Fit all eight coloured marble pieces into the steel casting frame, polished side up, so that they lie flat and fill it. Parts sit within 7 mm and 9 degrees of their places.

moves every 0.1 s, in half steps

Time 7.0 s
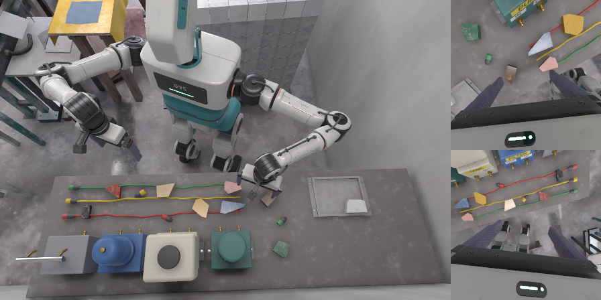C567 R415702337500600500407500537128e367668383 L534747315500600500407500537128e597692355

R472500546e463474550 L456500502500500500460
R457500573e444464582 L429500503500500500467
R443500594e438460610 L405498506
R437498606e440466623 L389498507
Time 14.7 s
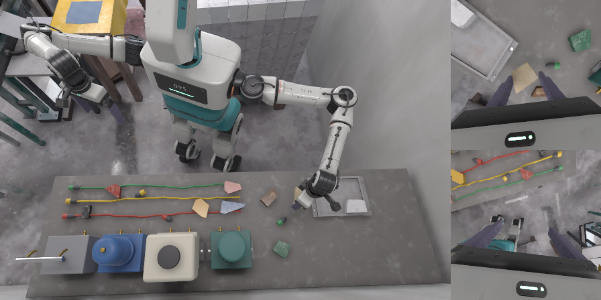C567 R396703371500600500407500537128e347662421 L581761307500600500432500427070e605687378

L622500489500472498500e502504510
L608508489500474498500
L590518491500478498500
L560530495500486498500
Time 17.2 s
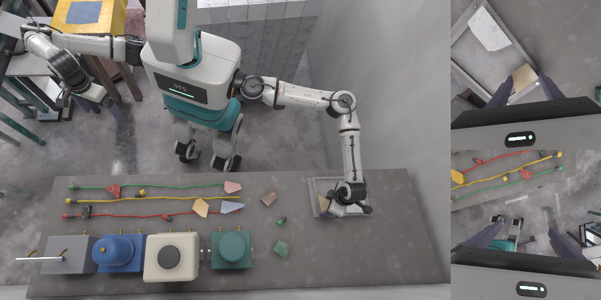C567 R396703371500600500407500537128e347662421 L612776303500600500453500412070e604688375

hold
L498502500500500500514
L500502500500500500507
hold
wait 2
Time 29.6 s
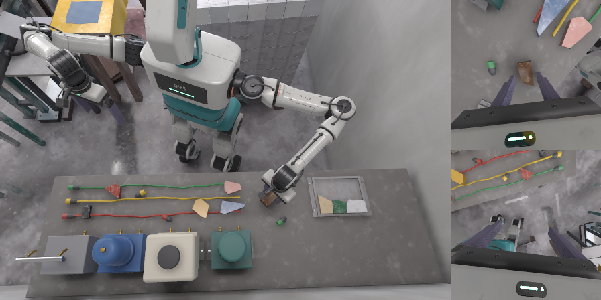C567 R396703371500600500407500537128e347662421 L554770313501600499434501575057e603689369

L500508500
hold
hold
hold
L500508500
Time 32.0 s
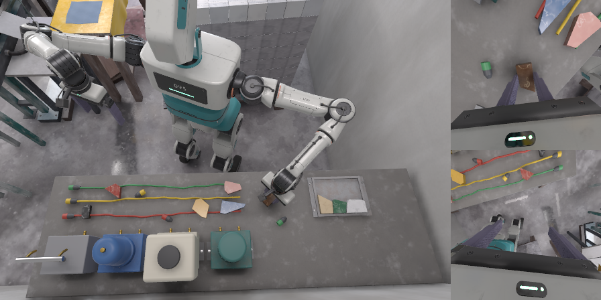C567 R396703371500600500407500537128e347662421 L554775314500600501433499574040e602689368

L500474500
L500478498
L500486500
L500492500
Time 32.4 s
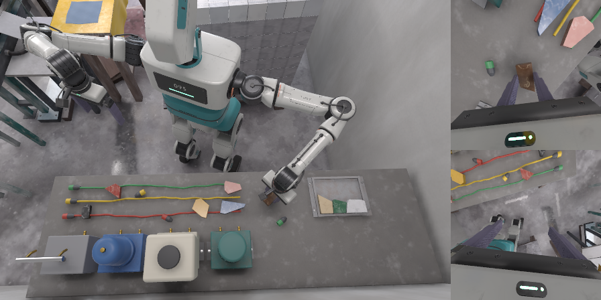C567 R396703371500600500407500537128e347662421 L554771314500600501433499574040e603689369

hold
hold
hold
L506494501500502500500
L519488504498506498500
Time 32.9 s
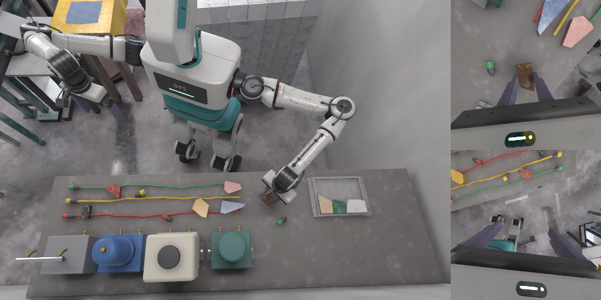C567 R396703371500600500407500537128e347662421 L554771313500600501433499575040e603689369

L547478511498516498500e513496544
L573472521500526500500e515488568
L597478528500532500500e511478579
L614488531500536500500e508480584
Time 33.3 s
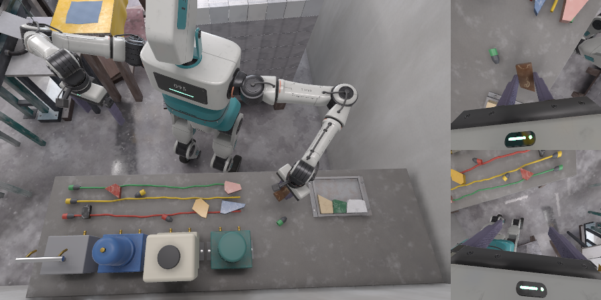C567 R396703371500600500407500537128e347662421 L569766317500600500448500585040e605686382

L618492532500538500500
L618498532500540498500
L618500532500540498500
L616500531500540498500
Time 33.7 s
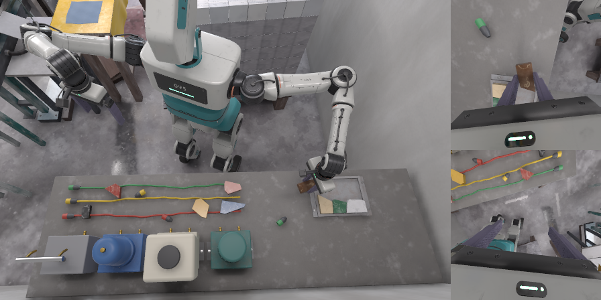C567 R396703371500600500407500537128e347662421 L596765324499600500475500597040e606682397

L603502527500536498500e497502529
L586506522500530498500
L556516514500518498500
L526524507500510498500
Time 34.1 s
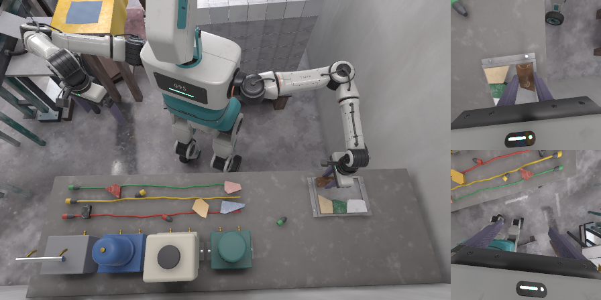C567 R396702371500600500407500537128e347662421 L614767329499600499496501600040e605683402

L509520502
L502512500
hold
hold
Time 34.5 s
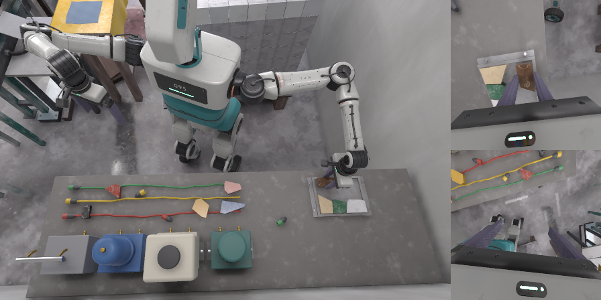C567 R396703371500600500407500537128e347662421 L615770329500600499498501600040e605683401

hold
L498500500
L500504500
L500508500
L500508500
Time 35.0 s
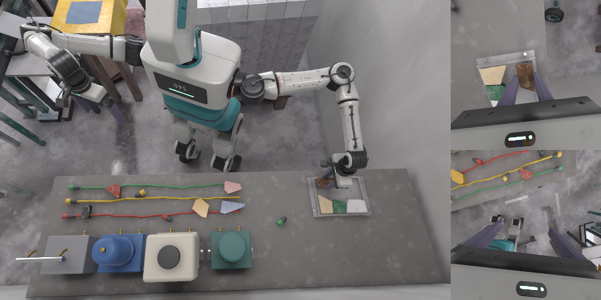C567 R396703371500600500407500537128e347662421 L615771329500600499498501600040e606683401

L500508500
L500508500
L500508500
L500508500
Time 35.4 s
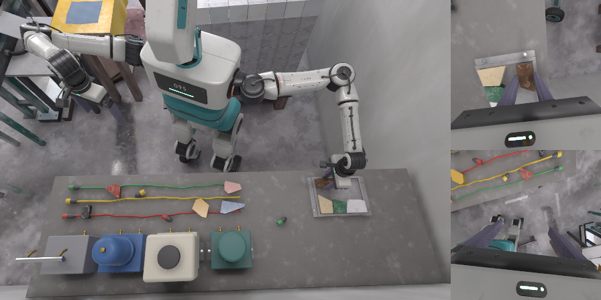C567 R396703371500600500407500537128e347662421 L615773329500600499498501600040e606684401

L498510502
L498510502
L498508502
L498508502
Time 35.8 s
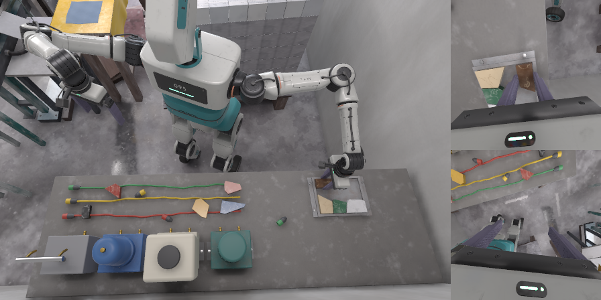C567 R396703371500600500407500537128e347662421 L615776329500600499498501600040e606684400

L498506502
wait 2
L500502500500500500514
L500502500500500500508
hold
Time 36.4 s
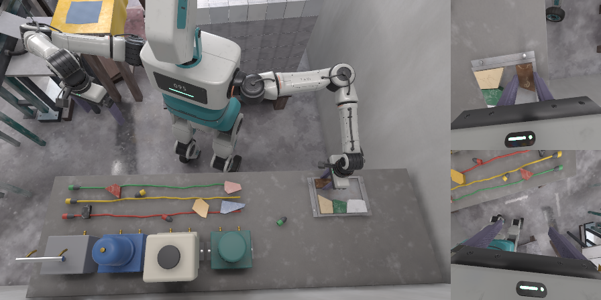C567 R396703371500600500407500537128e347662421 L615776329500600499498501600051e606684400

hold
hold
hold
L500496500
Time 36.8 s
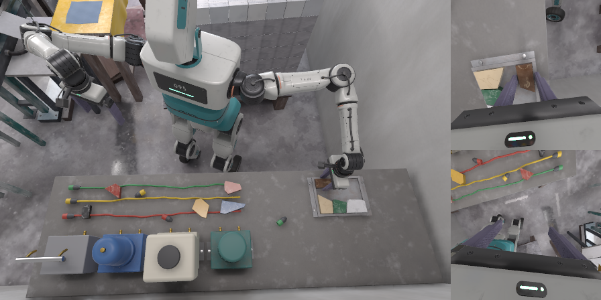C567 R396703371500600500407500537128e347662421 L615776329500600499498501600048e606684400

L500492500
L496478501502500500500
L487460498502504502500
L465448497502512502540
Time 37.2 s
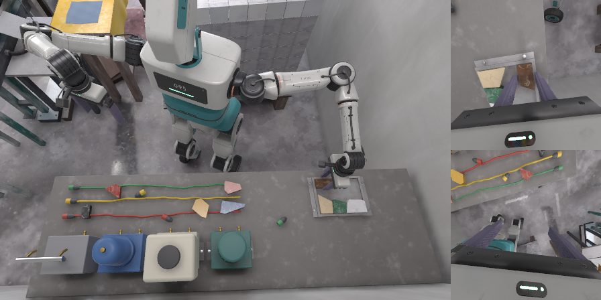C567 R396703371500600500407500537128e347662421 L614771329500600500499500600048e605683401

L436448496500522500540e498496511
L409460493500532500540e499498506
L392476490500540500540e502504487
L384492490502544500522
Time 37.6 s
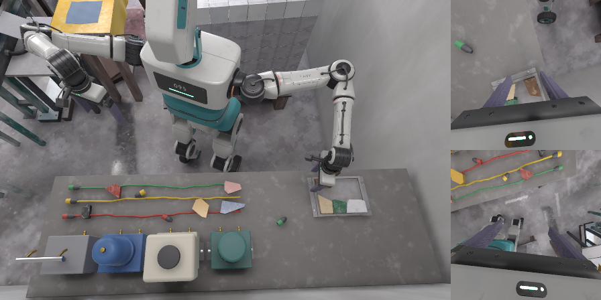C567 R396703371500600500407500537128e347662421 L595763328501600500522500598088e605682401

L380498488500544502500
L380500490500544502500
L378500491500544502500
L378502491500544502500e500522425
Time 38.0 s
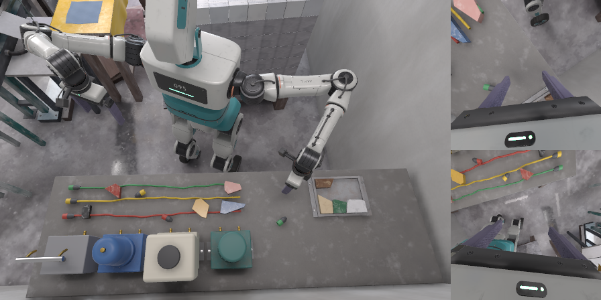C567 R396703371500600500407500537128e347662421 L572762327501600500550500587089e606683390

L380502490500544502500e493526412
L380500490500544502500e487528403
L380500490500544502500
L380500488500544502500
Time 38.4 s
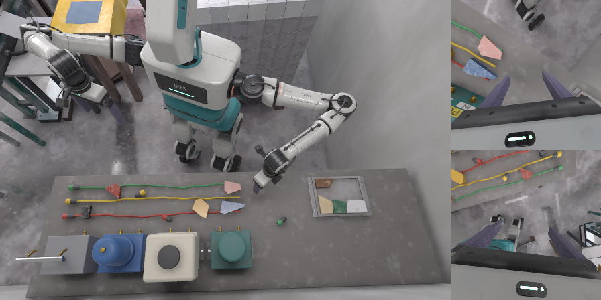C567 R396703371500600500407500537128e347662421 L542762325501600500578500562089e603690369

L380500490500544502500
L390504491500540502500
L407512491500534500500
L434524494500524500500
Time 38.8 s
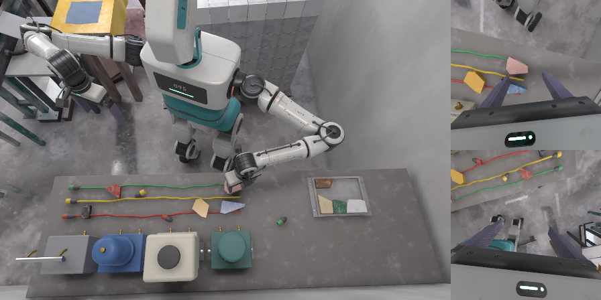C567 R396703371500600500407500537128e347662421 L519764323501600500593499536089e590697345

L463534497500514502500
L485534499
L496522499
L500512500
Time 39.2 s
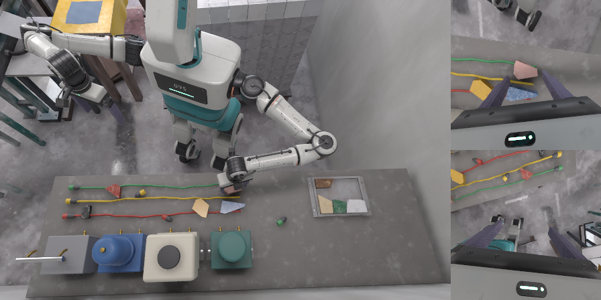C567 R396702371500600500407500537128e347662421 L513770323500600501595500530089e586700341

hold
hold
hold
L500508500
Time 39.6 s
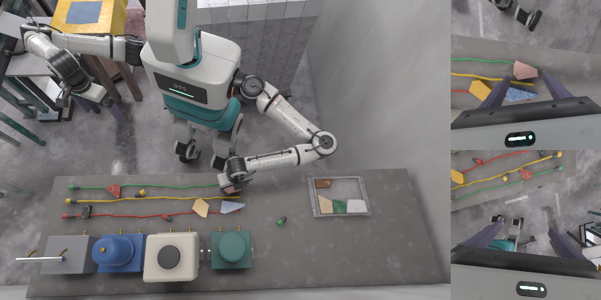C567 R396703371500600500407500537128e347662421 L514771323500600500595500530089e586700341

L498516500500502500500
L498526502
L500532502498502500500
L500526500498500500500
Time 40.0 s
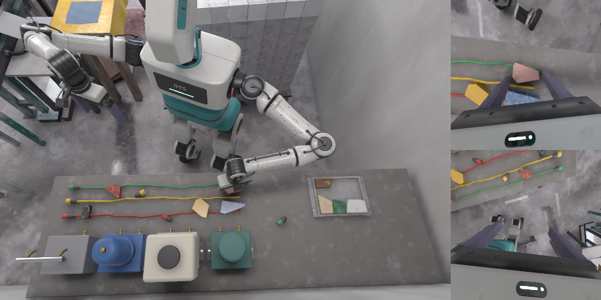C567 R396703371500600500407500537128e347662421 L513777323500600500596500529089e586701341

L500514500
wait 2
L500500500500500500460
L500500500500500500460
L500500500500500500460
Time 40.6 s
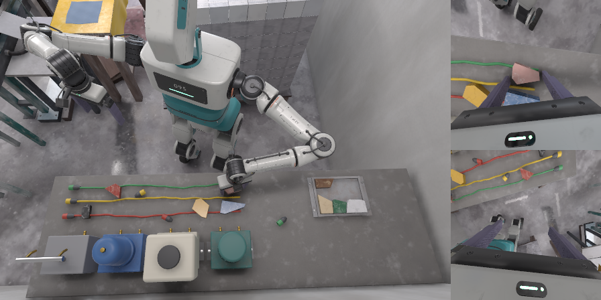C567 R396703371500600500407500537128e347662421 L513778323500600500596500529089e586702341

hold
L500500500500500500460
L500500500500500500490
L500500500500500500490
L500494500500500500490
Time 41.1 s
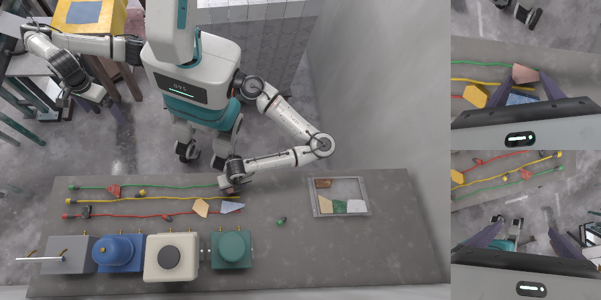C567 R396703371500600500407500537128e347662421 L513778323500600500596500529073e586702341

L500488500
L500480500
L500474500
L500474500
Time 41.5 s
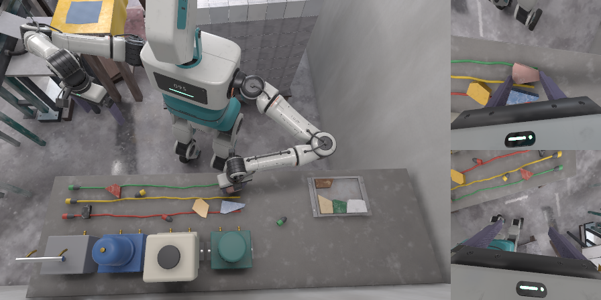C567 R396703371500600500407500537128e347662421 L513774323500600500596500529073e586701341

L500478500
L500484500
hold
L500496500
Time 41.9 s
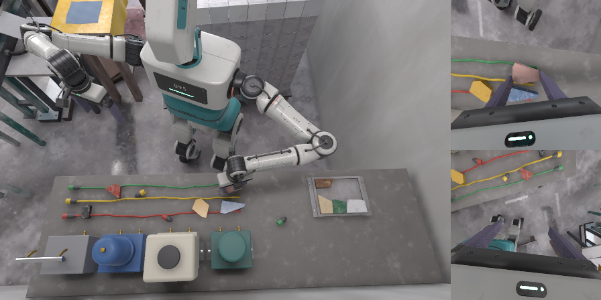C567 R396703371500600500407500537128e347662421 L513770323500600500596500529073e586700341

L500498500
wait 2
L506494501500496500500
L516488501500486500500
L540474498500468500500
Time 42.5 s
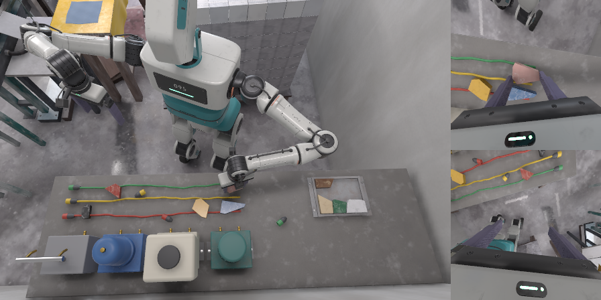C567 R396703371500600500407500537128e347662421 L515769323500600500594500534073e588699343

L565466498500448500500
L587470500500430500500
L602478501500418500500
L606488500500414500500
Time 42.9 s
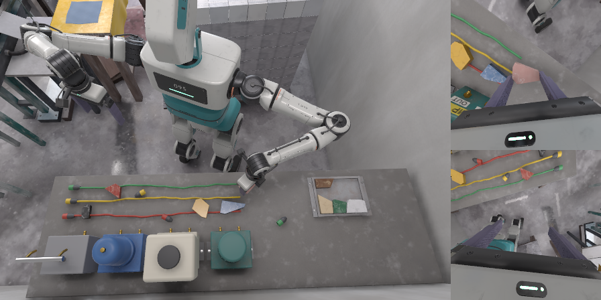C567 R396703371500600500407500537128e347662421 L533763322500600500566501575073e599692359

L608496500500414500500e534474593
L608500500502414500500
L606500498502414500500
L606500500502414498500
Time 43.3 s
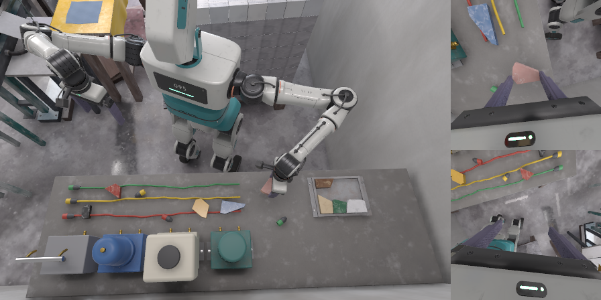C567 R396702371500600500407500537128e347662421 L554763322499600500514500599073e605687379

L608498500500414498500
L608498500500414498500
L608500500500414498500e500490541
L607500498500414498500e501500535
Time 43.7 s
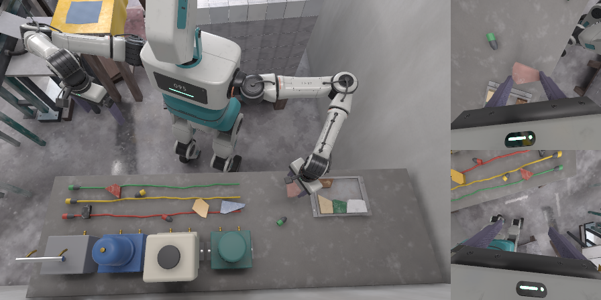C567 R396703371500600500407500537128e347662421 L580763321500600500443500582073e606683391

L606498498500414498500
L606498500500414498500
L604500500500416498500
L591506499500426500500
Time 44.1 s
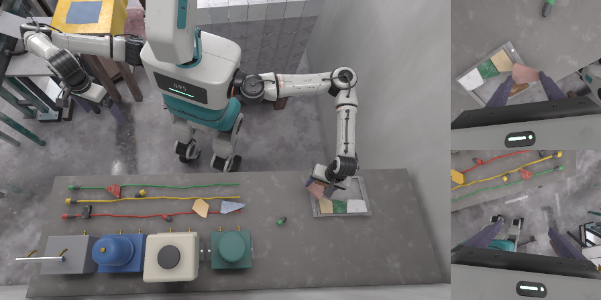C567 R396703371500600500407500537128e347662421 L604763321500600500405500530073e606682395

L573514498500440500500
L547526499500462498500
L522532500500482498500
L506526499
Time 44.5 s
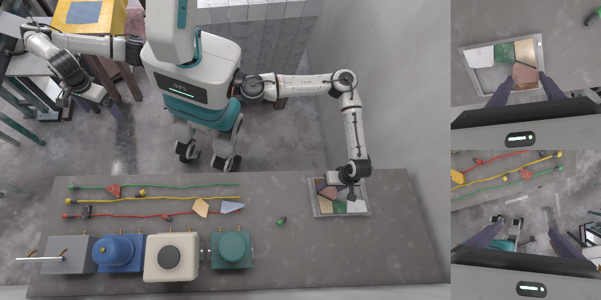C567 R396703371500600500407500537128e347662421 L615768320500600500400500498073e606683393

L500516500
hold
hold
hold
L500500500
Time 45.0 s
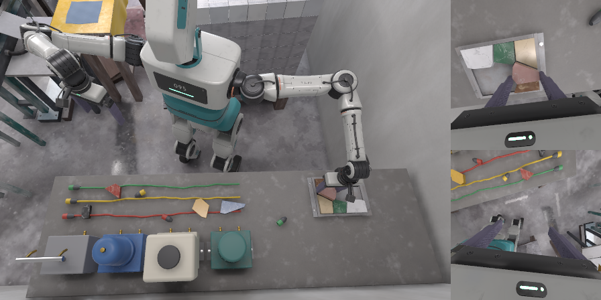C567 R396703371500600500407500537128e347662421 L615770320500600500400500498073e606683392

L500504502
L500508502
L500508500
L500508500
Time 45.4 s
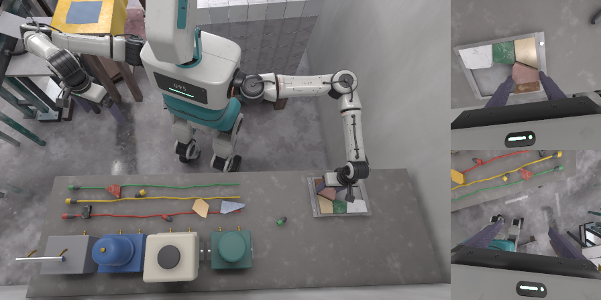C567 R396703371500600500407500537128e347662421 L615772320500600500400500498073e606683392

L500508500
L500508500e500506502
L500508500e500506502
L500508500e500504500
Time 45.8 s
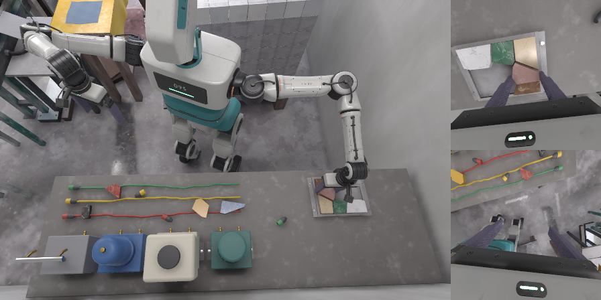C567 R396703371500600500407500537128e347662421 L615774321500600500400500498073e606684392

L500506498
L500508498
L500508500
L500506500
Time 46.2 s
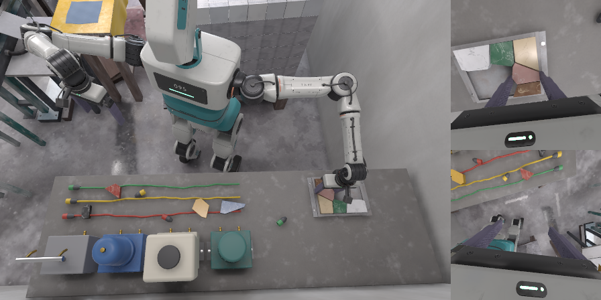C567 R396702371500600500407500537128e347662421 L615776320500600500400500498073e606684391

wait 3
L500502500500500500514
L500502500500500500507
hold
hold
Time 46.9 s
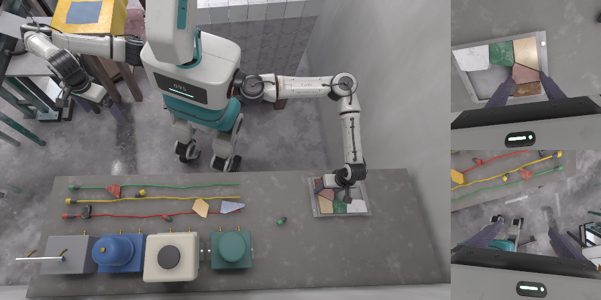C567 R396703371500600500407500537128e347662421 L615776320500600500400500498083e606684391

hold
hold
hold
hold
L500496500
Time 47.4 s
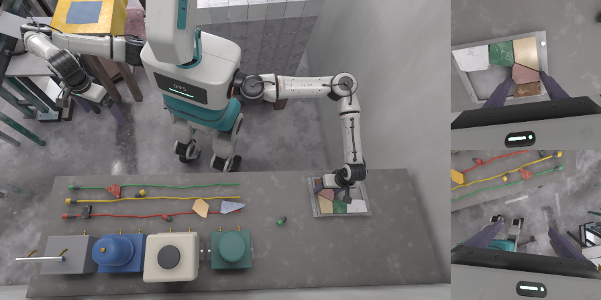C567 R396703371500600500407500537128e347662421 L615776320500600500400500498080e606684391

L500490500
L494474501500498500500
L484454499500494500500
L458444492500484500500
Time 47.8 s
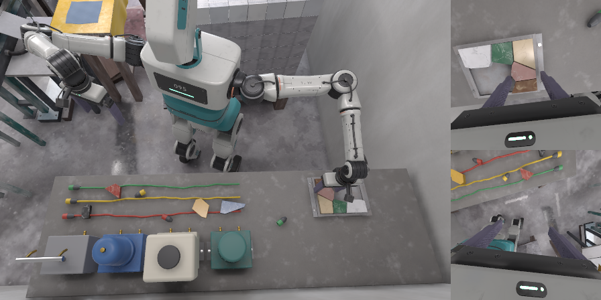C567 R396703371500600500407500537128e347662421 L612769320500600500400500494080e606683392

L424446486500472500500
L399460483500464500491
L382480480500458500500e501508471
L375494477502454502500e502518457
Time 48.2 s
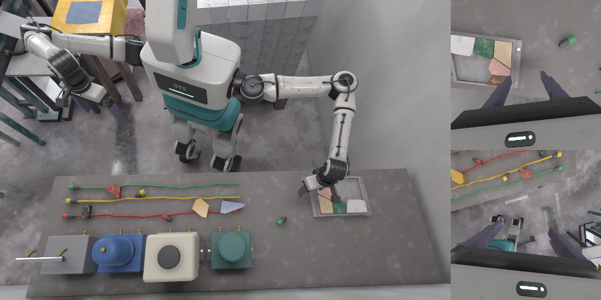C567 R396702371500600500407500537128e347662421 L589762316501600500406501467080e606683390

L373498477500454502500
L372500478500454502500
L372500478500452502500
L373502477500452502500
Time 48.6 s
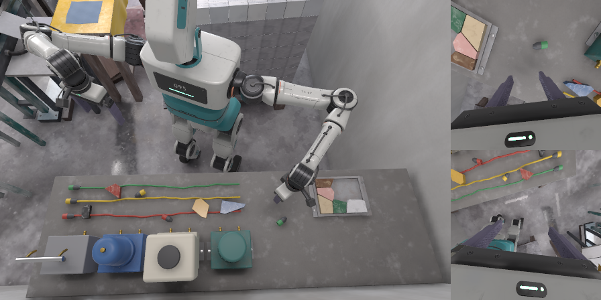C567 R396703371500600500407500537128e347662421 L561762312501600500423501436071e604687375

L375502477500454502500
L373500477500454502500
L372500478498452502500
L373500477498452500500
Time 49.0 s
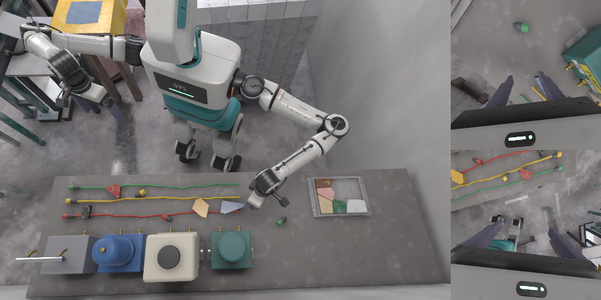C567 R396703371500600500407500537128e347662421 L533762308500600500450500413071e596694354

L373500477500454500500
L382504480500456502500e424522411
L395512482498460502500e427518428
L420522487498470502500
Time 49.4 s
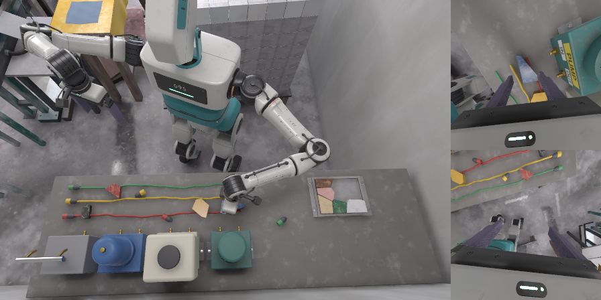C567 R396702371500600500407500537128e347662421 L509763304500600500479500402071e579700334

L454538493500482502500
L481538496
L494526499498498500500
L500512500
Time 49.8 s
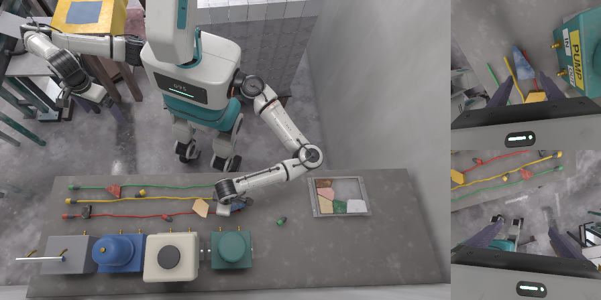C567 R396703371500600500407500537128e347662421 L504770303500600500485500401071e574704331

hold
L502502500
hold
L500500500
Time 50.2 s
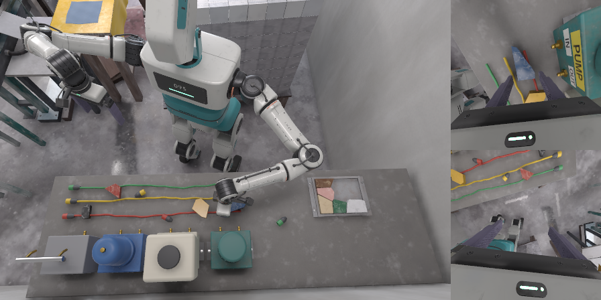C567 R396703371500600500407500537128e347662421 L505770303500600500485500401071e574704331

L500504500
L500512500
L500522500
L500530498
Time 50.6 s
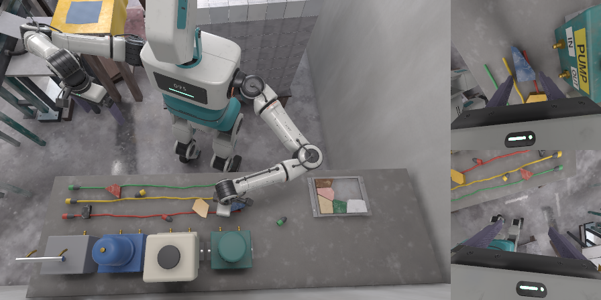C567 R396703371500600500407500537128e347662421 L504774303500600500485500401071e574705331

L500530498
L500520500
L500510500
hold
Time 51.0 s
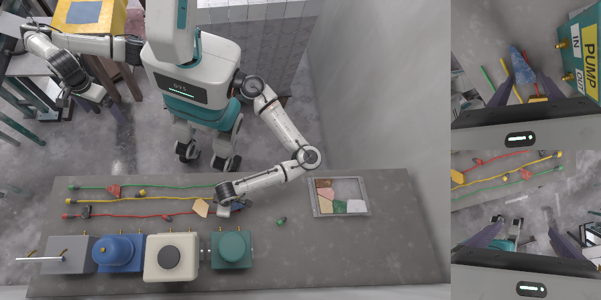C567 R396703371500600500407500537128e347662421 L504778303500600500485500401071e574706331

hold
L500500500500502500460
L500500500500502500460
L500500500500500500460
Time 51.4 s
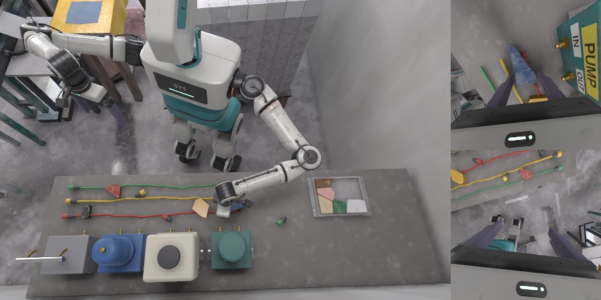C567 R396703371500600500407500537128e347662421 L504778303500600500484500401071e574706331

hold
L500498500500500500460
L500500500500500500490
L500498500500500500490
L500494500500500500490
